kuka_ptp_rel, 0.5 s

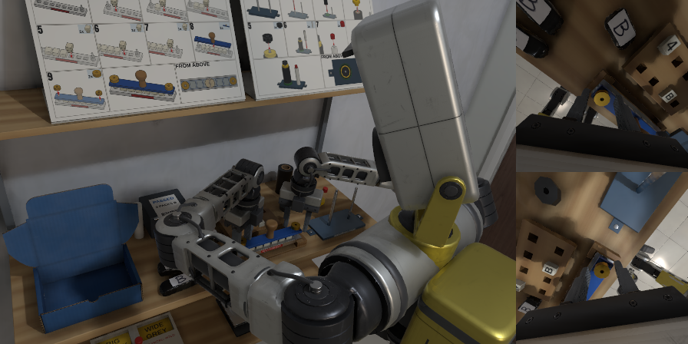R joints 56 43 -61 106 -113 100 113, 425 -191 65, 0 0 -100, -85 -52 0, 44. L joints 78 7 -88 76 78 -87 -94, 462 -24 65, 0 0 -100, 29 -96 0, 44. Torso joints 381. Base. Camera -123 526 774, 60 -60 -52, -66 -75 9

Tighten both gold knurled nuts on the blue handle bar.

R: PTP_REL {A1 2.67, A2 0.98, A3 0.71, A4 2.78, A5 3.19, A6 2.71, A7 2.04}
L: PTP_REL {A1 2.09, A2 1.46, A3 1.71, A4 3.71, A5 1.60, A6 -2.80, A7 1.83}
